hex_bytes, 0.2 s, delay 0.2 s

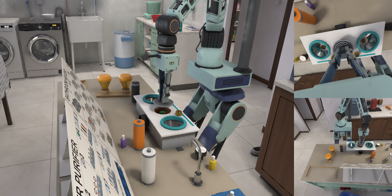R 75 406 922, 0 100 0, -40 0 92, 18. Base. Camera 1361, 1 41 91, 100 -2 0

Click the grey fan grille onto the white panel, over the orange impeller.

803803807800800800EF0800800800
